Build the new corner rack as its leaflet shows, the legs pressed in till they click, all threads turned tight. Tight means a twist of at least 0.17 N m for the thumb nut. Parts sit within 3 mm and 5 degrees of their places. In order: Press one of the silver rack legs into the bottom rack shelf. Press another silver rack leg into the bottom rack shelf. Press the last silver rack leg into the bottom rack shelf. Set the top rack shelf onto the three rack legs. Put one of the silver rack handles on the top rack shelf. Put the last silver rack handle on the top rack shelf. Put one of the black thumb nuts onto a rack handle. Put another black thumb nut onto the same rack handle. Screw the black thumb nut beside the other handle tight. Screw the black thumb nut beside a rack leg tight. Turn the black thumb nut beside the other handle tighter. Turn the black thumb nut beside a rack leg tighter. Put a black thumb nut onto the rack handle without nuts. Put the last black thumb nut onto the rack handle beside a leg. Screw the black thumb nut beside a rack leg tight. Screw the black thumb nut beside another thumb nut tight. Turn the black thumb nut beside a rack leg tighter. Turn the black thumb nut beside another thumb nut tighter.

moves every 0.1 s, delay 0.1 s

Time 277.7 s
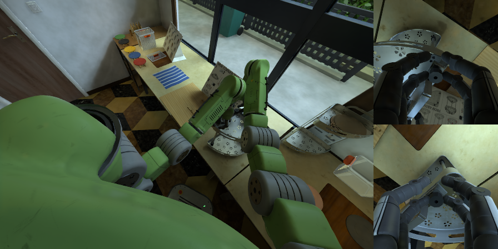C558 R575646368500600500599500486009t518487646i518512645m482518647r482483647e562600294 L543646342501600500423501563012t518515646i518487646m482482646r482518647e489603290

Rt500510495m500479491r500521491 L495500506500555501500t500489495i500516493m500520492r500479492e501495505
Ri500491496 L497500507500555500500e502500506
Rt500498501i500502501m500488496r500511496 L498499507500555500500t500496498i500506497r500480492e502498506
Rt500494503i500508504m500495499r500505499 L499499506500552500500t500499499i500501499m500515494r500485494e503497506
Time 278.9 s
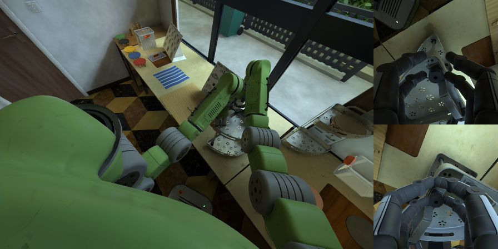C558 R577646367500600500578500437000t518492643i518505642m482517646r482483646e563602293 L542646344500600500470500595029t518522646i518478646m482477646r482523646e489605291

R504499492501553500500t500494502i500508503e502506496 L504499492500445500500e502503499
R503499491500553500500t500498500i500503501m500492497r500509497e501504499 L505500492500445500500t500498500i500503500m500502500r500498500e503501500
R502500491499553500500t500506498i500492497m500484494r500516494 L506500494500445500500t500495500i500505500m500504500r500495500e504500501
R500500492500550500500t500509496i500488494m500481492r500520492e500504500 L507499496500449500500e504498502
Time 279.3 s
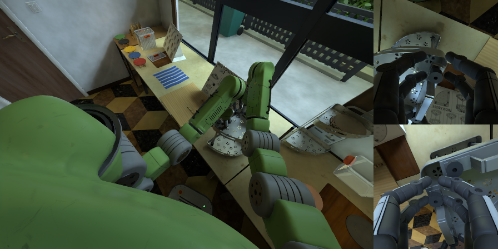C558 R578646364500600500510500400005t518489644i518509644m482517647r482482646e564605291 L544646341500600500409500542025t518520646i518480647m482478646r482522646e490606291

R500499494500532500500t500503499i500495498m500486495r500514495 L504499498500467500500t500495500i500505500m500504500r500495500e503498502
R500499496500512500500t500492502i500509502m500497498r500503498 Lt500496500i500505500m500504500r500500501
Rt500486503i500517504m500504500r500495500 L500500498m500501500r500501500
R499498499500495499500t500487503i500516504m500505500r500495500e500500503 L499500499500505500500t500498499i500504498m500505498r500494498
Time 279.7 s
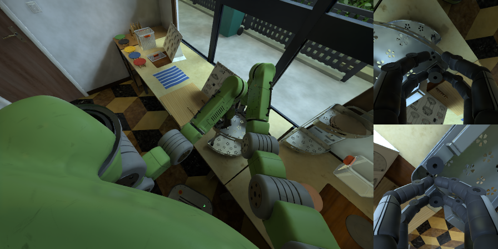C558 R578646363500600500481500402010t518485645i518512644m482519646r482481646e564606290 L545646341500600500401500514014t518515646i518485647m482481647r482520647e491606291

R500492502500476499500m500505501r500495501 L496500500500524500500t500494497i500510496m500512496r500486495
R499487505500457500500m500503500 L493499501500543500500t500490495i500516493m500518493r500480492
R498489506500449500500m500501500r500499500 L492499503500553500500t500490496i500514494m500519493r500479492
R496497505500447500500 L493499504500555500500r500480492e498495503
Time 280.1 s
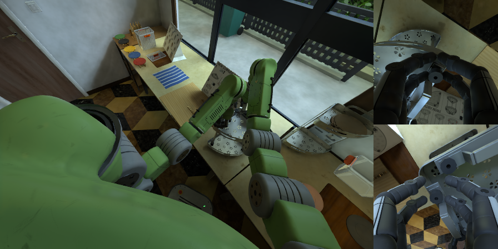C558 R578642365500600500533500406028t518478647i518522646m482523647r482477647e564601292 L543646342500600500423500564000t518508643i518496642m482482646r482518646e489602290

R495505505500447500500 L494499506500555500500t500498500i500502499m500514495r500485494e500498505
R494510504501447500500t500503500i500498500m500497500r500503500e497501503 L496499507500555500500t500506502i500493503m500504499r500495499e501498505
R493509503501447500500t500505500i500495500m500495500r500504500e497504502 L498499507500555500500t500506502i500492503m500503499r500496499e502497506
R493503502500451500500t500505500r500504500e497499502 L499499506500551500500r500496499e503496506
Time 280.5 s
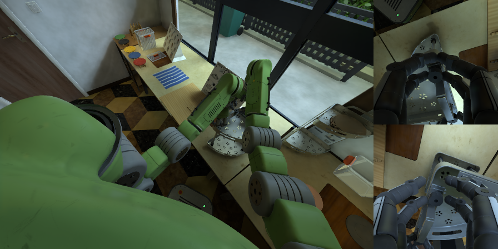C558 R576646368500600500591500459024t518480647i518520646m482521647r482479646e563600293 L542645345500600499495501600004t518512645i518491644m482481646r482518647e489601292

R496498500500469500500t500505500i500495500m500495500r500505500 L500499504501533500500t500504501i500494501m500502499r500498499e502498504
R498499498500488500500t500504500i500496500m500499500r500505500 L499499500501513500500t500507501i500492501m500499500r500502499
Rt500502499i500497499m500496499r500504499 L499499498500502500500t500508501i500490501m500497500r500504500
R500499497501505500500t500505497i500492496m500490496r500510496 L499499498500495500500t500507501r500504500
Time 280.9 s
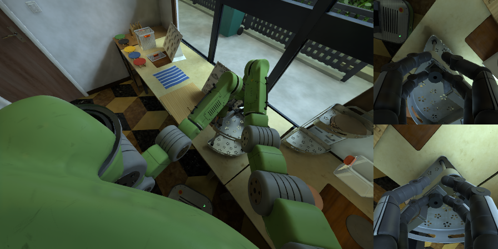C558 R575646369500600500599500486014t518485646i518515646m482519647r482481647e562600294 L542646346499600500524501597020t518519646i518483646m482480646r482520646e489601292

R503500496501523500500t500509496i500486494m500482493r500517493 L500499495500476500500i500495501r500503500
R506499496500542500500t500510495i500485493m500479491r500519491 L500500492500456500500
R507499494500552500500t500507497m500480492r500518492 L501500491500447500500
R506499493500554500500i500494497e503502499 L502499491500445500500e502509499
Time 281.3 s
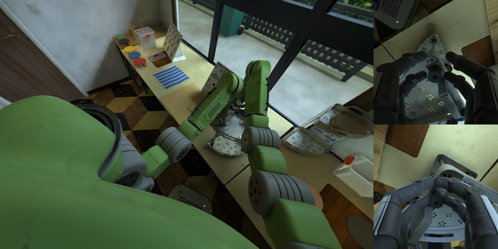C558 R577646367500600500578500438000t518492643i518505641m482518646r482483646e563602293 L542646344500600499470500595029t518523647i518478647m482478646r482523646e489605291

R505499492500553500500t500497501i500503502m500490497r500509497e503505497 L504499491500445500500e502501499
R503498491500553500500t500493503i500509504m500496499r500503499e503503499 L505500492500445500500t500497500i500503500m500502500r500498500e503500499
R501498490500553500500 L506500494500445500500t500495500i500505500m500505500r500496500e504501501
R500499491500549500500e501503499 L507499496500449500500t500495500e505500502
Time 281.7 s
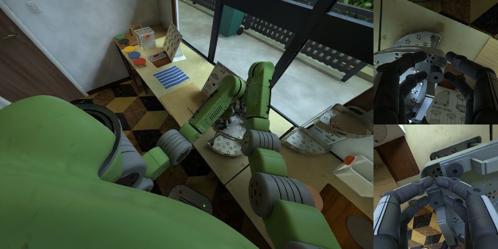C558 R579645364500600500509500400008t518487645i518510644m482518647r482482646e564604291 L544646341500600500409500542024t518520647i518480647m482479646r482521646e490606291

R500500494500532500500t500497501i500505502m500497499r500502500 L504499497500467500500t500496500i500504500m500505500r500496500e504500502
R500499497500512500500t500494501i500507501m500501500r500499500 Lt500499500i500501500m500501500r500499500
Rt500492501i500509501m500504500r500496500 L500500498500498500500t500496498i500506498m500506498r500494498
Lt500492496i500512495m500512495r500488495
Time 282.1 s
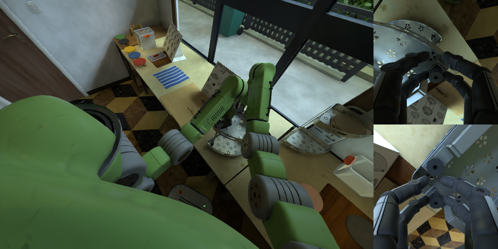C558 R579646363500600500481500402021t518481646i518518646m482520647r482481646e564606290 L545646341500600500401500514017t518516646i518484646m482482647r482520647e491606291

R499499498500500500500m500503500 L499500499t500488495i500518492m500519492r500481492
hold
Li500508497r500482493
Lt500508504i500488505m500501501r500498501
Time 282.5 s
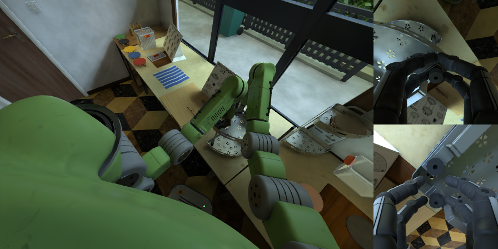C558 R579646363500600500481500402028t518477647i518522646m482523647r482478646e564606290 L545646341500600500401500514000t518508643i518496641m482483646r482518645e490606291

hold
R500499497 Lm500501501r500497501
Re501502503 Li500495502r500495500
Lm500503500
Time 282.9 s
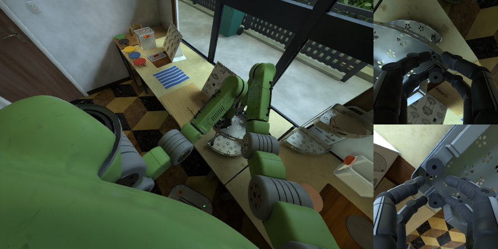C558 R579646363500600500481500402029t518477647i518522646m482523647r482478646e564606290 L545646341500600500401500514015t518516647i518484646m482482647r482519647e491606291

Lr500495499
Lm500504499r500494499
R500495501500488500500 L498500499500512500500t500498499i500503499m500505498r500494498
R500488504500467500500 L495500501500534500500t500494498i500509497m500512496r500488496
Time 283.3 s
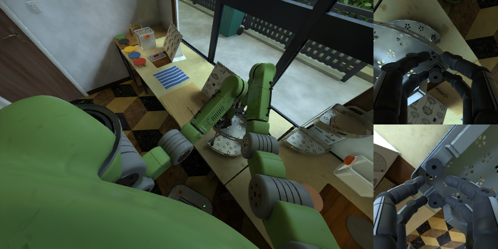C558 R579645363500600500488500401029t518477647i518522646m482523647r482478646e564605291 L545646341500600500402500521015t518515647i518484647m482482647r482518648e490605291

R499487507500452500500e501485508 L493500502500550500500t500489496i500516494m500518493r500481493
R497493507500447500500e500489508 L493500504500555500500t500488495i500518492m500522490r500477490
R495501506500446500500 L494500505500555500500i500512494m500521491e499496504
R494509505500447500500 L495500506500555500500t500507503i500491504m500503500r500496499e501501506
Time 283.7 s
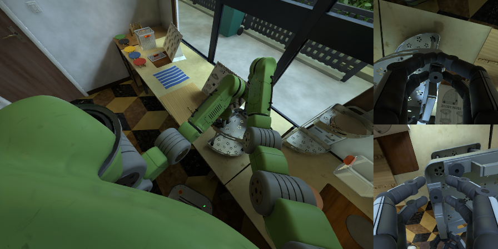C558 R578643367500600499560500420029t518477647i518522646m482523647r482478646e564600294 L542646343500600500445500584000t518507644i518496642m482483647r482517647e489602290

R493510504501447500500t500505500i500496500m500495500r500504500e498499501 L497500507500555500500t500507503m500504500r500495499e502499506
R492504502501447500500e497501500 L499500507500555500500e503498507
R494500501501458500500t500505500i500496500m500495500e497498502 L500500505500544500500t500508501i500490502m500500499r500500499e503500506
R497499500500479500500t500505500i500496500m500499500r500504500e499497502 L500500502501522500500t500509500i500490500m500496498r500503498e503500503
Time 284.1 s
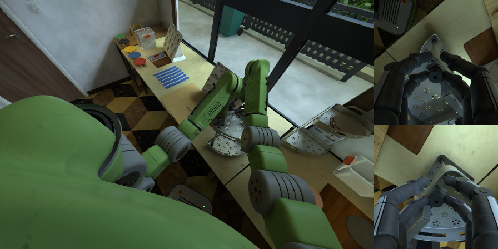C558 R575646369500600500598500480020t518482647i518519646m482520647r482481646e562600294 L542646346500600499518501598013t518515646i518486647m482482648r482518647e489602293

R499499499500494500500i500496500r500499500 Lr500504498
Rt500501500i500499500m500496499r500502500 Lt500504500i500495500m500496499r500504499
R501499497500513500500t500504498i500494498m500490497r500508498 L500498496500487500500
R504499496500535500500t500508496i500488495m500483494r500515495 L500499493500465500500r500501501
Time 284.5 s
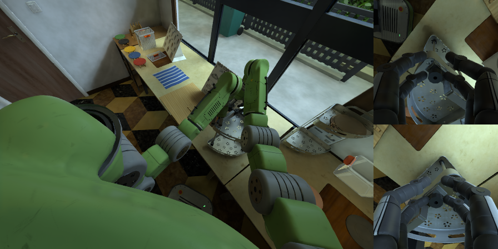C558 R575646369500600500598500479014t518486646i518515646m482519647r482481646e562600294 L542646346500600500516500599028t518522646i518478647m482478646r482522646e489602292

R506499494500549500500t500512494i500483492m500478491r500520492 L500499491500450500500m500500501
R507498493501553500500i500487494m500479491 L501499491500445500500
R505499492500553500500t500504498i500493497 L503499491500445500500e502503499
R503499491500553500500t500497502i500503502m500489496r500509497e502502500 L504499492499446500500e503498500
